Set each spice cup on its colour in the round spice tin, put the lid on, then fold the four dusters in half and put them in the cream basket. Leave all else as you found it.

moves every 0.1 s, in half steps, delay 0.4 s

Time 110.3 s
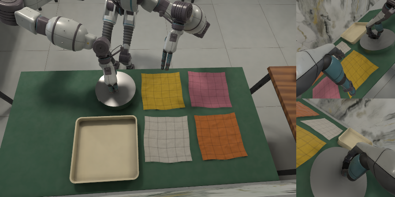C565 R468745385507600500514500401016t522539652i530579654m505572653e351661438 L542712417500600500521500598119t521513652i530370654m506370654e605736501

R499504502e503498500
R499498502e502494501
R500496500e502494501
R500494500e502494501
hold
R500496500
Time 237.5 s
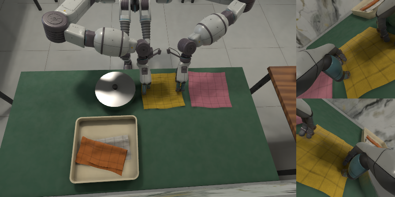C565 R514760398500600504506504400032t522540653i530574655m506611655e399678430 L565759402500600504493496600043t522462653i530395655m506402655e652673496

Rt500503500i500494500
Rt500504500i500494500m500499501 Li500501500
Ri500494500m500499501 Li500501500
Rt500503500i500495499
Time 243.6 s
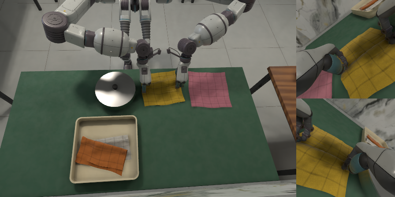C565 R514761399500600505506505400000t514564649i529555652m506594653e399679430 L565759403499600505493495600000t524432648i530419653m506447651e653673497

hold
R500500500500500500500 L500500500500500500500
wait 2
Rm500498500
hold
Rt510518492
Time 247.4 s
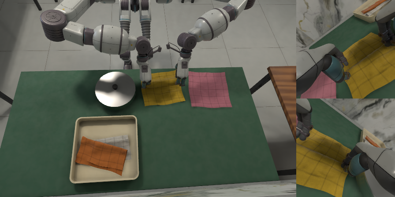C565 R513755399500600505506505400000t519555651i533562654m506566653e398676430 L564751405500600505491495599028t521466653i530418655m506418654e652669498

L500518500
L500518500
L500518500
L500518500
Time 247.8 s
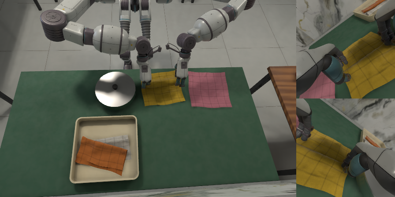C565 R513755399500600505506505400000t518552651i531564655m505568654e398676430 L564752405500600505490495599043t521474653i530410655m506410655e652670497

L500518500
L500516500
Rm501500500 L500512500
Rt502501500 L500508500
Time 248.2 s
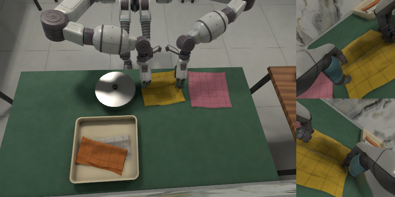C565 R514755399500600505506505400000t518552651i531564655m505568654e398676430 L564756405500600505490495599051t521478653i530406655m506406655e652671496

Ri500499500 L502508501500500500500i500499500
L502508501500500500500m500499500
hold
Li499498500
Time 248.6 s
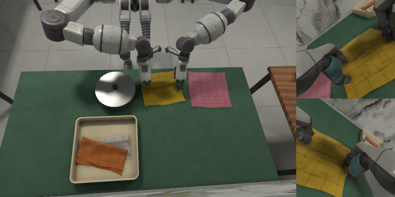C565 R513755399500600505506505400000t518552651i531564655m506568654e398676430 L564759405500600505490495599051t521478653i530407655m506406654e652672496

Lt501499500i499500500m500500501
Lt501498500i500501500
Lt501491499i500505500m500502500
Lt501485498i500509499m500504499
Lt501483497i500512498m500506499
L500506503t501483496i500515497m500508498
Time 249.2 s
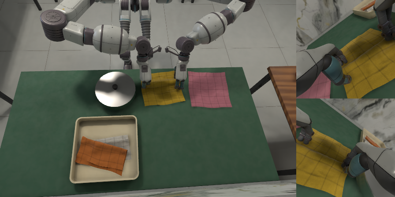C565 R513755399500600505506505400000t519552651i532563655m506568654e398676430 L564759405499600503490496599051t521478653i530406654m506406654e652672496

Lm500507499
Lt500494499m500507499
Li500502500
Rt502503500i499495499m500499500 Lt500500501m500504500
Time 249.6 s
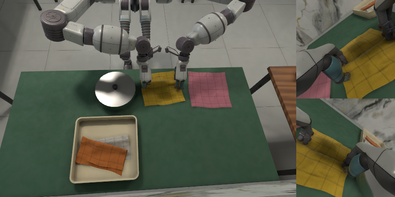C565 R513755399500600505506505400000t519552651i532563655m506568654e398676430 L564759405500600504490496599033t522464651i530412654m506410654e652672496

Rt504514496i498488496m500495498 Lt500500501i500502501m500504501
Rt505524491i497482492m500492496 Lt500498500i500503500m501504500
Rt506526489i498481491m500492496 Lt500496500i500504500m501505500
Ri498481491 Lt500493498i500506499m500506499
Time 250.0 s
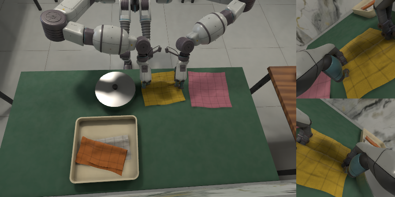C565 R514755399500600505506505400000t519552651i532563655m506568654e398676430 L564760405500600504490496599014t523454649i530423652m505416652e652672496

Lt500494498
Lt501491497i500507498m500506499
Lt501492498i499507498m500505499
Lt501488496i499510497m500506499
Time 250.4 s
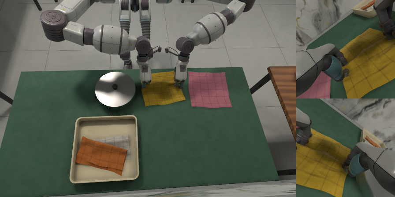C565 R513755399500600505506505400000t516554651i527562654m506566653e398676430 L564760405500600504490496599009t523452650i530426652m506420653e652672496

Lt501486495i499511496m500506498
Rt507522491i497487493 Lt501485494i500512496m500506498
Rt505514494i498492495m500496498 Lt501484494i500513496
Rt504507497i498498498m500498499 Li500514495m501504499
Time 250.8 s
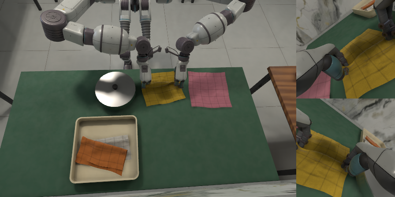C565 R513755399500600505506505400000t518556651i532560654m505566653e398676430 L564760405500600504490496599001t523448649i530429652m506425652e652672496

Rt502499500i498503501m500501500 Lm501504499
Rt502495501i499503501 Lt501483493i500515494m500505499
Lm500505499
hold
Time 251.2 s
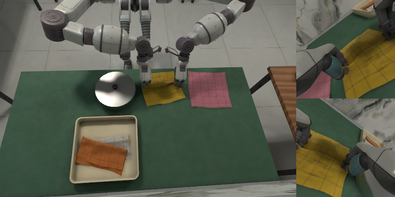C565 R513755399500600505506505400000t518557651i533558653m505567654e398676430 L564760405500600504490496599000t523447649i530429653m506430651e652672496

Ri500501501 Lt501482493i499516495
hold
Li499516494m500505498
Rt502502500i499495499m500499500 Lt501480492i499517493m500506498
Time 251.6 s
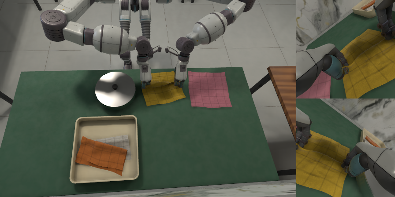C565 R513755399500600505506505400000t517554651i532563654m505568654e398676430 L564760405500600504490496599000t523447650i530429653m506431652e652672496

Rt503513495i498488495m501495498
Rt505523491i498482492m501492497
Rt505525489i498481491m501492496 Li499518493
Rt505522491i495486494m500494497 Lt501480491
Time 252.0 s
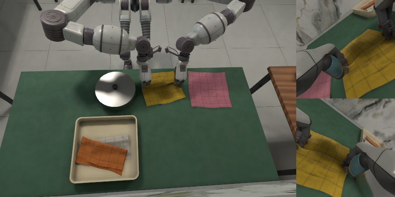C565 R513755399500600505506505400000t519552651i532564655m505568654e398676430 L564759405500600504490496599000t523448650i530429654m506431652e652672496

Rt504511496i496498498m500496498
Rt505506498i501498499m500497499 Lt501479491m501506498
R501498498t503501499i498503500m500498499
Rt502495501i500505501m500499500
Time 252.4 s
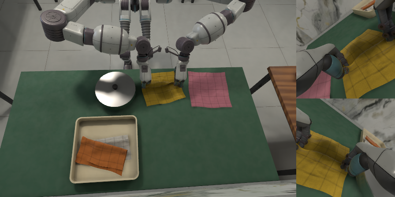C565 R513755399500600505506505400000t517559649i531556652m506567654e398676430 L564759405500600504490496599000t523448651i530429654m506431653e652672496

R500498497500498500500t501485503i501513503m500504501 Lm500507497
R500498497t501487503i502513504m500502501
R500496497t501484503i503514504m499505501
R502496497t501494501i500505501m500502500
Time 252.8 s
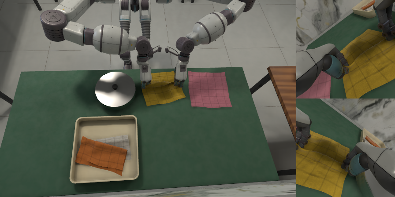C565 R514755399500600505506505400000t517559649i532558653m505568654e398676430 L564759405500600504490496599000t523448651i530429654m506432653e652672496

Rt501494501i499505500m501505500
R500498497500498500500t502499501i498501499m501501500
R500498497t502496501i498504499m501504500
R500498497t501499500i498501499m500500499
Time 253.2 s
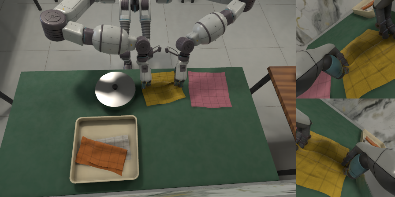C565 R514754399500600505507505400007t518545652i534572656m504572655e398676431 L564759405500600504490496599000t523448651i530429654m506432653e652672496

R501498496t501496500i499504500m500504500
R501496496498498499500t501499500i499501500m500501500
Rt501496500i500504500m500504500
R501498498t501500500i499501499m501501499
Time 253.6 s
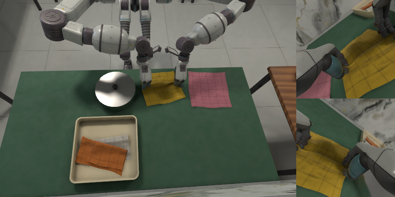C565 R514754398500600505508505400014t520541653i532575655m505575655e398676431 L564759405500600504490496599000t523448651i530429654m506432653e652672496

R500498497t501496501i499504500m500504500
R500498497499498502500t501499501i499501500m500501500
R500500497t500496500i500504500m500504500
R501502498t500494500i500506500m500506500
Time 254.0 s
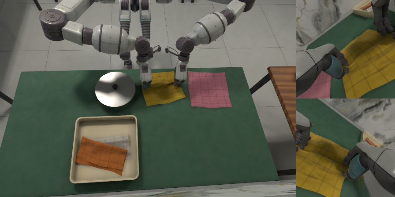C565 R514753397500600505509505401020t521538653i531578655m505578655e398676431 L564759405500600504490496599000t523448651i530429654m506432653e652672496

R501508498t500490500i500510500m500510500
R501514498t500489500i500511500m500511500
R501516498t500491500i500508500m500508500
R500518500i500505500m500505500
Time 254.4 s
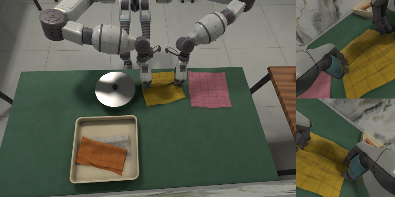C565 R514753397499600504510504401026t521535653i530581655m506581654e398676431 L564759405500600504490496599000t523448651i530429654m506432653e652672496

R500518500
R500518500e501506498
R500518500e501504498
R500516500e501508498
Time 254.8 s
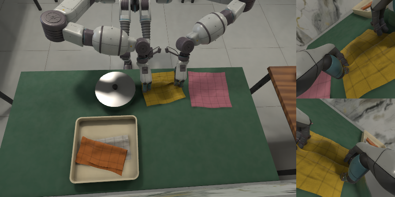C565 R514756397499600504510504401049t521523653i530593655m506593654e398677430 L564759405500600504490496599000t523448651i530429654m506432653e652672496

R500512500e500504500
R500508500
hold
R500506500 Li499519493
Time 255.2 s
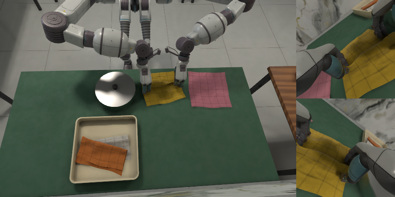C565 R514760397499600504510504401052t521522653i530594655m506594655e398679430 L564759405500600504490496599000t523448651i530429654m506432653e652672496

hold
hold
Lt502478490
Rt500502500i501499500m500499500
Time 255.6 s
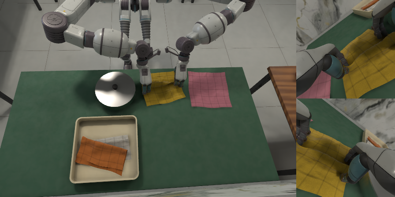C565 R514760397500600504510504401052t521522653i529594655m506594654e398679430 L564759405500600504490496599000t523448651i530430654m506432653e652672496

Rm500498500
Rt500503500i500499500m500499500
Rt500503500i500496500m500496500
Rt500505499i500497500m500498500
Rt500501500i500499500m500499500
Rt500501500i500497500m500497500
Rt500501500i500495500m500495500
Rt500502500
Ri500498500m500499500
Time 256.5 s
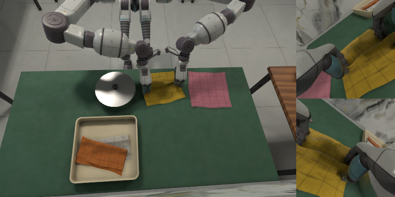C565 R514761396500600503510503401046t521526653i530593655m506592655e398680430 L564759405500600504490496599000t523448651i531430654m506433653e652672496

R500506503t501512498i500491499m500496499
Rt502521495i500485497m500493498
Rt502523494i500482496m500491497
Rt501517495i500485496m500492498
